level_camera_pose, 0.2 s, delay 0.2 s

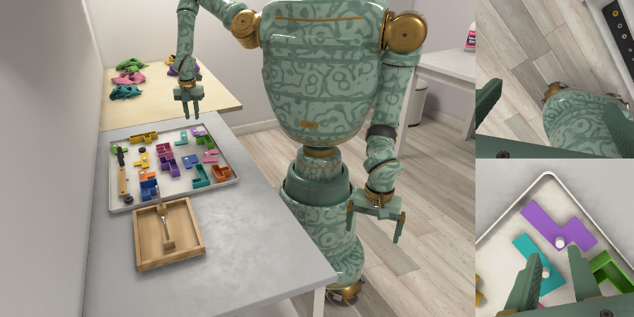R -221 525 1257, 0 100 -1, 98 0 -18, 29. L 321 663 691, 0 100 0, -89 0 45, 110. Base. Camera 1373, -4 51 86, 100 7 0
R445631564500600499598500482029 L580666423500600500411500545110 B500500500

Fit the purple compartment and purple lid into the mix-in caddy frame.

R446638562500600500598500481029
